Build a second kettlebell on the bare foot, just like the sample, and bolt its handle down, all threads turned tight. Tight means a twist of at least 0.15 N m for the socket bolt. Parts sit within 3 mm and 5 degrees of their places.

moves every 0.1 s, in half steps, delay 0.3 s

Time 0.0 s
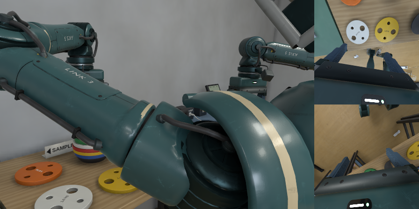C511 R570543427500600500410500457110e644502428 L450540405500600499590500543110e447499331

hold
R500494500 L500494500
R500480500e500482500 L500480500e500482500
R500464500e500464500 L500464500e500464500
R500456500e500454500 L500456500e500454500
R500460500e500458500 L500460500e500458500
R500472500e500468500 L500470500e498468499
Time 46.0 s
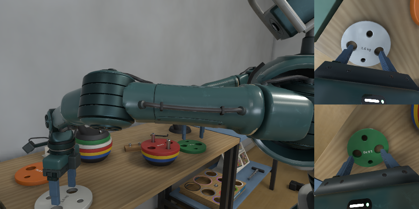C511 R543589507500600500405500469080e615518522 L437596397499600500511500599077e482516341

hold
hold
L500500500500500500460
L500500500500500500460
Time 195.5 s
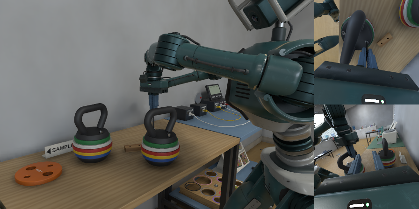C511 R486534521465500406406500535034e578513564 L497553479502600498415503553006e510495407

L500500500497378501500
L500500500497376501500
L500500500497378501500
L499500497497378501500
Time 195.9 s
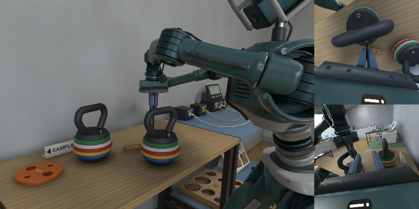C511 R486534521465500406406500535034e578514564 L497553479502600498406501467006e510492407

L501500498497376501500
L500500500496378503500
L500500500496378503500
L501500498497376501500e512474506
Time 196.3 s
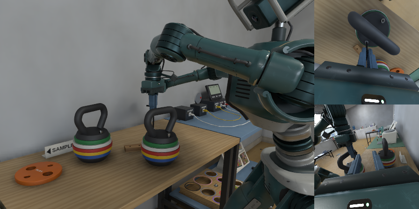C511 R486534521465500406406500535034e578514564 L497553479502600498466499406006e512488408

L501500498497376501500
L500498500497376501500
L502500501497384501500
L502500501499426502500
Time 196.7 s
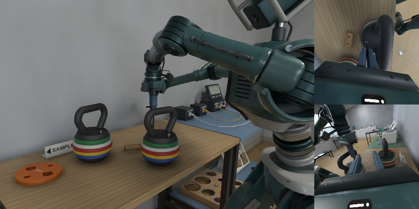C511 R486534521465500406406500535034e578514564 L497553479502600498551497414006e514484409

L503502499
L498506499500496500500
L498508499
L500506500
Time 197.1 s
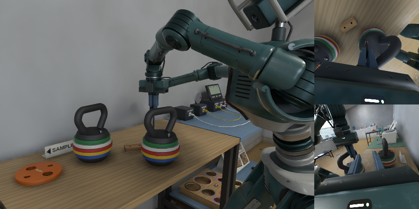C511 R486534521465500406406500535034e578513564 L497553479502600498593498463006e516480410

hold
L500500500
hold
L500500500500508500500
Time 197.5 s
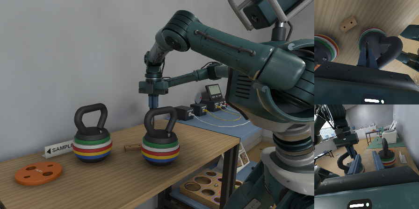C511 R486534521465500406406500535034e578513564 L497554479502600498593498464006e516481410

L500500500500548500500
L500500500503594499500
L498502499504618497500
L499502502504622497500
L499502502503624499500
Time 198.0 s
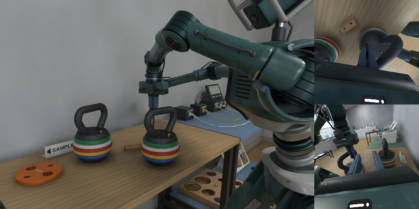C511 R486534521465500406406500535034e578513564 L497554479502600498587498451006e515481410

L499502502503624499500
L499500502503624499500
L499500502503624499500
L500500500503622499500
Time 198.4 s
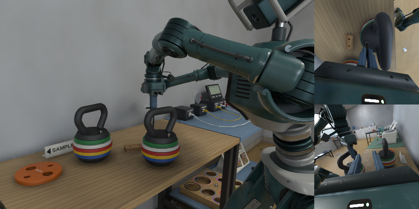C511 R486534521465500406406500535034e578513564 L497555479502600498520497402006e513486408

L500500500504622497500
L500500500504624497500
L499500502503624499500
L500500500503624499500
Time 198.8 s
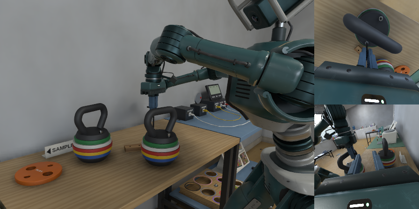C511 R486534521465500406406500535034e578513564 L497555479502600497437499423006e511490408

L500500500503624499500
L500500500504624497500
L500500500504624497500
L500500500503622499500
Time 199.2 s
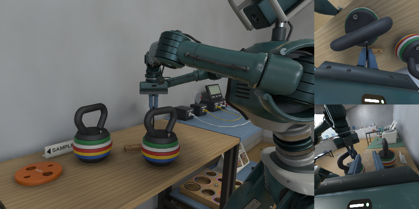C511 R486534521465500406406500535034e578513564 L497555479502600497400502500006e510494407

L500500500503622499500
L500500500503624499500e499502497
L500500500503624499500
L500500500503622499500
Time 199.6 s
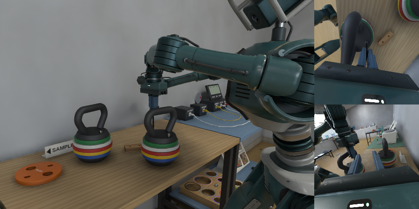C511 R486534521465500406406500535034e578513564 L497555479502600498437503578006e509496407

L500500500503622499500
L500500500503624499500
L500500500503616499500
L500494500503574499500
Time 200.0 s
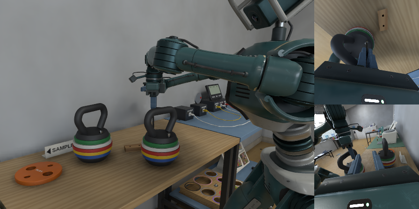C511 R486534521465500406406500535034e578513564 L497555479502600498520502598006e509498406

L500490500501522498500
L500490500500456500500
L499496502497406501500
L500500500497380501500
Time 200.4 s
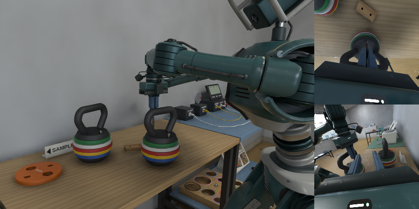C511 R486534521465500406406500535034e578513564 L497555479502600498582500558006e508499406

L502500501497376501500
L502500501497378501500
L499500502497378501500
L499500502497376501500
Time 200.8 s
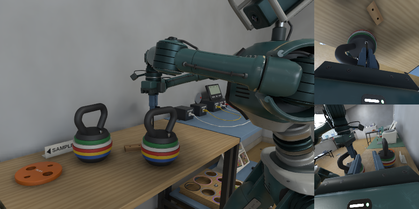C511 R486534521465500406406500535034e578513564 L497553479502600498541501591006e509498406

L500500500497376501500e504484502
L500500500496378503500
L500500500496378503500
L498500499497378501500
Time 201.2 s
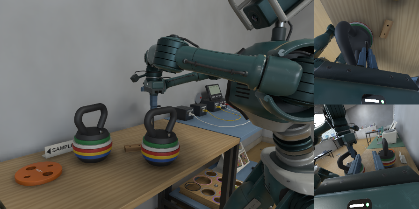C511 R486534521465500406406500535034e578513564 L497553479502600498455503589006e509496407

L498498499499376502500
L498500499499376502500
L500500500497376501500
L500500500497376501500
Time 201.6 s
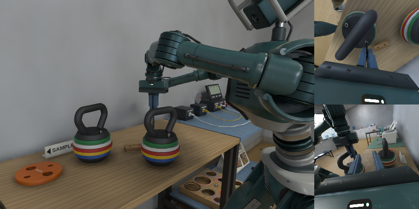C511 R486534521465500406406500535034e578513564 L497553479502600498403503522006e510493407

L500500500496378503500e509478505
L500500500497376501500
L500498500497376501500
L501500498497378501500
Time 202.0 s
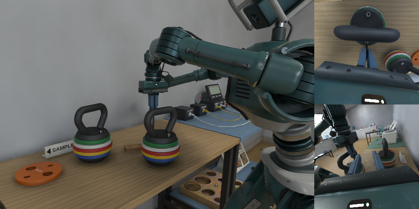C511 R486534521465500406406500535034e578513564 L497553479502600498421500438006e511490407

L501500498497376501500
L500500500497376501500
L500500500497376501500
L500500500497376501500
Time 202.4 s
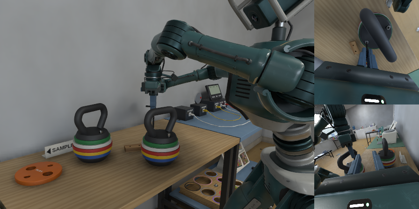C511 R486534521465500406406500535034e578513564 L497553479502600498498498400006e512486408

L501498498497386501500
L501500498497426501500
hold
L502506501500494500500
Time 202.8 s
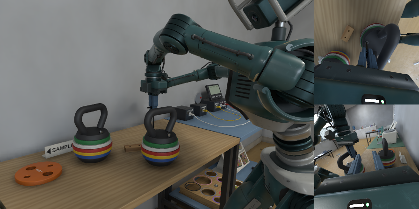C511 R486534521465500406406500535034e578513564 L497553479502600498576497435006e514483409

L500508500
L500508500
hold
hold
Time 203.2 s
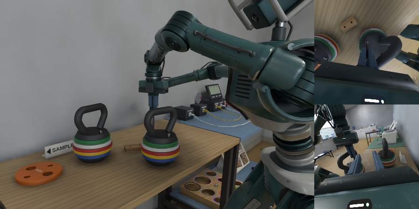C511 R486534521465500406406500535034e578513564 L497554479502600498593497464006e515481410

hold
L500500500500548500500
L500502500503594499500
L498502499503614499500
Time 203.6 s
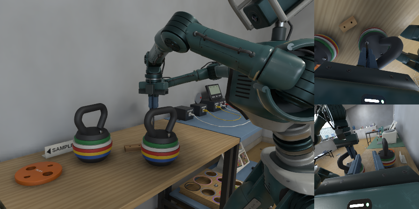C511 R486534521465500406406500535034e578513564 L497555479502600498593497464006e515482410

L498502499503616499500
L499502502501616498500e495516497
L499502502501616498500
L499500502503618499500
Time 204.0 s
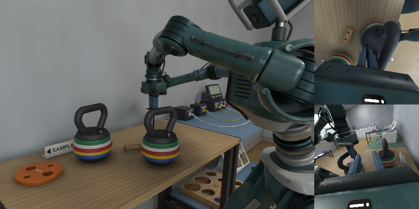C511 R486534521465500406406500535034e578513564 L497555479502600498553498416006e514484409

R500500500 L500500500504616497500
L499500502504616497500
L499500502503616499500
L499500502503616499500
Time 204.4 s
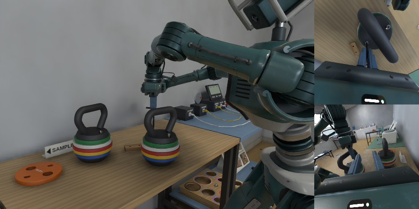C511 R486534521465500406406500535034e578513564 L497555479502600498473498404006e512488408

L500500500503616499500
L500500500504616497500
L500500500504616497500
L500500500503618499500
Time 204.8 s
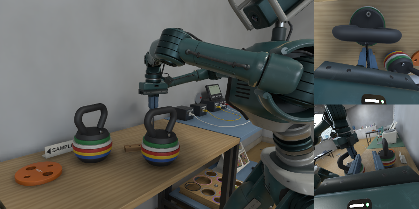C511 R486534521465500406406500535034e578513564 L497555479502600497410501456006e511492408

L502500501503618499500
L500500500503618499500
L500500500504614497500
L500500500504616497500
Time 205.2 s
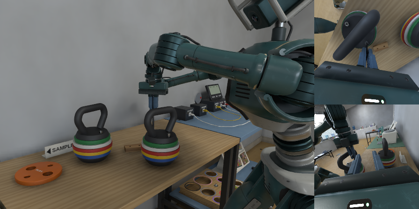C511 R486534521465500406406500535034e578513564 L497555479502600497408503538006e510495407

L500500500503618499500
L500500500503618499500
L500500500503610499500
L500500500503570499500
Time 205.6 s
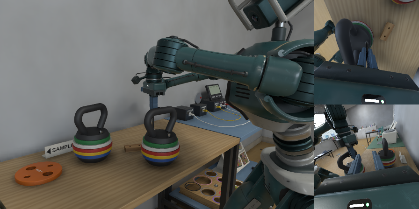C511 R486534521465500406406500535034e578513564 L497555479502600498466503594006e509497407

hold
hold
hold
L499500502501532498500
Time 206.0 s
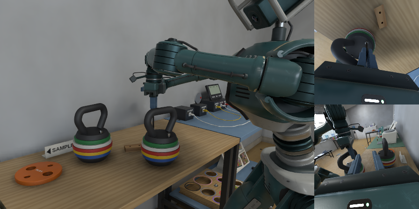C511 R486534521465500406406500535034e578513564 L497555479502600498527502596006e509499406

L500500500503558499500
L500500500503548499500
hold
hold
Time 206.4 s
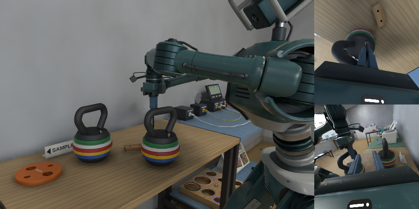C511 R486534521465500406406500535034e578513564 L497555479502600497540502592006e509499407

hold
L499500502502480501500e500492500
L499500502500460500500
L499494502500462500500
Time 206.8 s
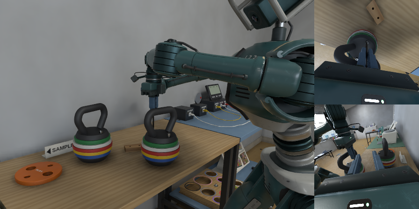C511 R486534521465500406406500535034e578513564 L497555479502600497552501585007e509499406

L501486503500476500500
L501472503500484500500
L502464501500486500500
L504466497500472500500
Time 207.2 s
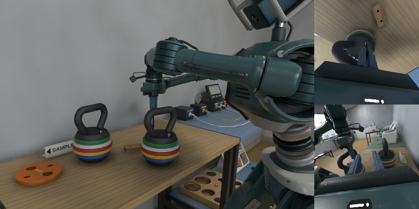C511 R486534521465500406406500535034e578514564 L497555479502600498532502595006e509498406

L504464497500454500500
L506456496500432500500
L508450497500418500500
L509448496498410499500
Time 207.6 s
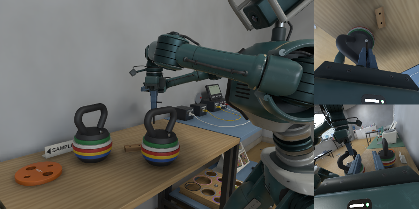C511 R486534521465500406406500535034e578513564 L498548479502600498515501599006e509495406

L509446496498408499500
L509446496500408500500
L509448496500410500500
L513454493499408497500
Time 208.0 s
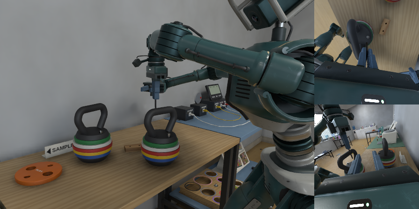C511 R486534521465500406406500535034e578514564 L499537478503600499458502591006e510489405

L516462490499408497500e511460488
L523472485498408499500
L530478481498408499500
L536488478498408499500
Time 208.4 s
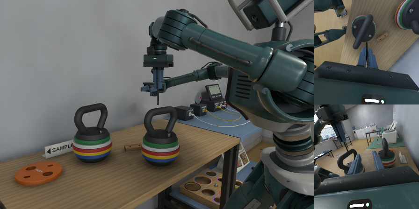C511 R486534521465500406406500535034e578514564 L502527477503600501411502546006e512481403

L541496476499408497500
L542502474501408498500
L540506473499408497500
L536512473499408497500e517462475
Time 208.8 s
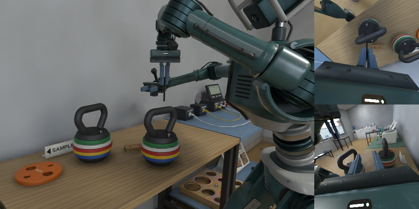C511 R486534521465500406406500535034e578513564 L508523473502600501402502481006e514473399

L531520475499408497500
L523528476499408497500
L519534476499408497500
L514542478499408497500
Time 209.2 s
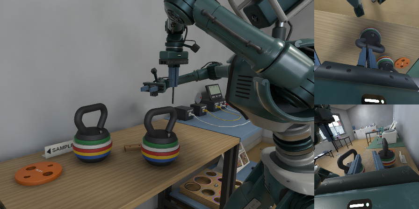C511 R486534521465500406406500535034e578513564 L516525468501600503434503425006e516466392

L512546477500408500500
L512548477500408500500
L512548477501408498500
L510550476499408497500e529474510
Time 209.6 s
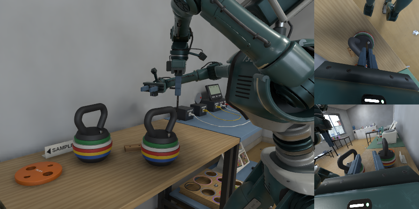C511 R486534521465500406406500535034e578513564 L520533463500600503494503400006e520461389

L510550476499410497500
L510542480501422498500
L508532484501440498500
L503518490500464500500
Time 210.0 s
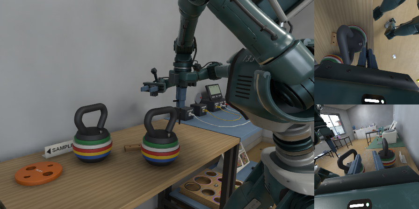C511 R486534521465500406406500535034e578513564 L522544458499600502557503418006e524455389

hold
hold
hold
hold
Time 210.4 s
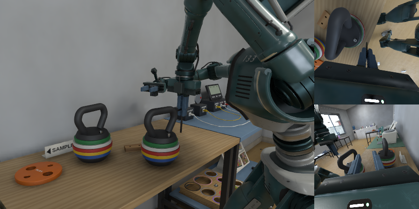C511 R486534521465500406406500535034e578514564 L523549455498600503583503444006e529452392

L487500509
L471502517
L461504523
L461506523
L468508519
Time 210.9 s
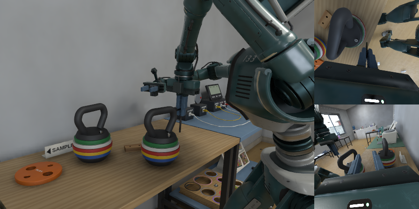C511 R487534521465500406406500535034e578514564 L522549456498600502583503444006e529452393

L475512514
L487514509
L495514504
L500508500
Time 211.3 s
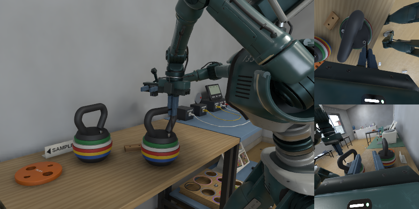C511 R486534521465500406406500535034e578514564 L514551461498600502583503444006e525457396

hold
hold
hold
hold
L501500498
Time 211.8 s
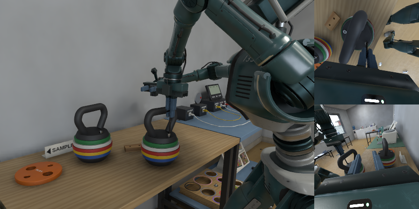C511 R487534521465500406406500535034e578513564 L513552461498600503583503444006e524458397

L501496498500504500500
L499496497500528500500
L497498496499548502500
L496504498499538502500
L498508499
hold
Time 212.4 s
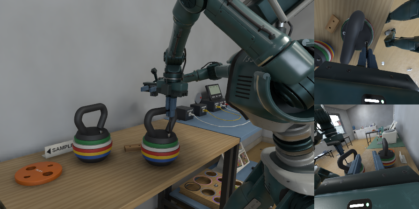C511 R486534521465500406406500535034e578514564 L513552461498600503575503433006e524459396

hold
hold
L502500501
L502496501
L500496500500504500500
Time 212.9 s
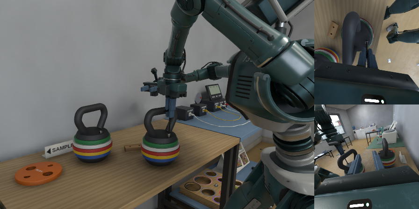C511 R486534521465500406406500535034e578513564 L513552461498600503566503425006e522460395

L500498500500506500500
L500504500500506500500
L500508500
L500508500
hold
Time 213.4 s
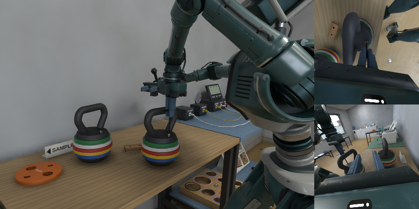C511 R486534521465500406406500535034e578514564 L513552461498600503565503424006e522460395

hold
L500500500
L500496500
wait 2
L500504500
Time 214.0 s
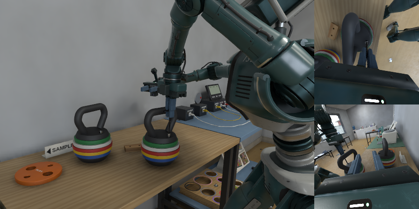C511 R486534521465500406406500535034e578514564 L513552461498600503564503423006e522460395

L500508500
L500508500
hold
hold
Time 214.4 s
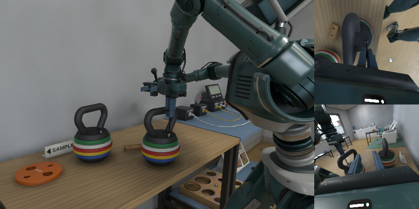C511 R486534521465500406406500535034e578514564 L513552461498600503564503423006e522460395

L500500500
L500496500
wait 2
L498504499
L498508499
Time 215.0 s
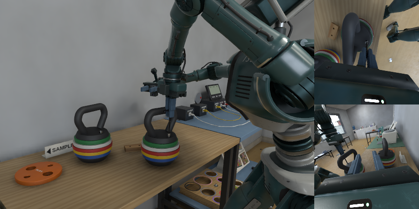C511 R486534521465500406406500535034e578514564 L513552461498600503564503423006e522460395

L500508500
hold
hold
L500500500
